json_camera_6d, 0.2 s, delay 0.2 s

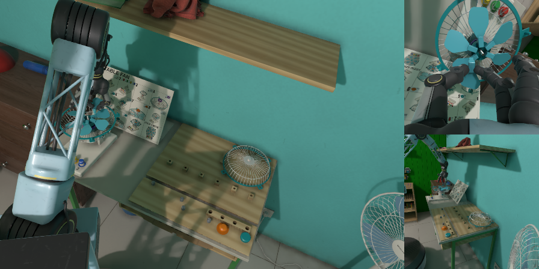R -492 -134 1312, -27 63 73, -96 -21 -17, 8, tips 0 -17 175, 30 96 176, 0 14 177, -30 95 176. Camera 1151, 14 -69 -71
{"arm": {"position": [-0.492, -0.134, 1.312], "rotation": [-0.046, 0.744, -0.667, -0.962, -0.213, -0.171], "gripper": 0.008, "thumb": [0.000, -0.017, 0.175], "index": [0.030, 0.096, 0.176], "middle": [0.000, 0.014, 0.177], "ring": [-0.030, 0.095, 0.176]}}

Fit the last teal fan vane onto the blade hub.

{"arm": {"position": [-0.533, -0.140, 1.327], "rotation": [0.163, 0.760, -0.630, -0.944, -0.065, -0.323], "gripper": 0.000, "thumb": [0.000, -0.002, 0.169], "index": [0.030, 0.095, 0.176], "middle": [0.000, -0.008, 0.168], "ring": [-0.030, 0.095, 0.176]}}
